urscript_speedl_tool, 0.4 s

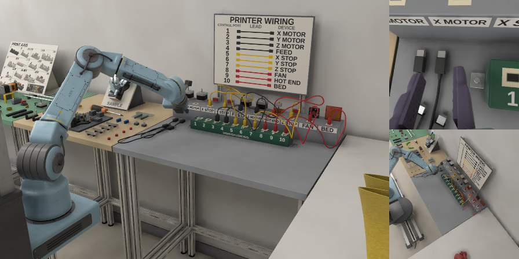R -45 503 1612, 23 68 69, 96 -4 -29, 35. Base. Camera 1419, 0 34 94, 100 1 0

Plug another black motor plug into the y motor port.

speedl(in_tool([0.010, -0.002, 0.009, 0.00, 0.02, 0.08]), a=5)
rq_move(132)
set_base([0.000, 0.000, 0.000])
